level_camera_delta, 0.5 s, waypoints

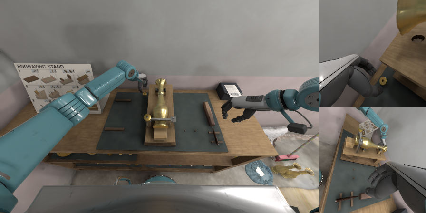R 291 376 234, 0 100 0, -76 0 65, 16, tips 16 31 124, 24 62 125, 7 62 125. L -111 484 532, 0 100 -2, -30 -2 -95, 44, tips 15 -17 124, 24 -76 126, 7 -76 126. Base. Head 0 52. Camera 578, 0 79 61, 100 0 0

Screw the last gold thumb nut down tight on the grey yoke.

R500500500501500501501t500499500i500500500m500500500 L503534516501496500499t500500500 B500500500
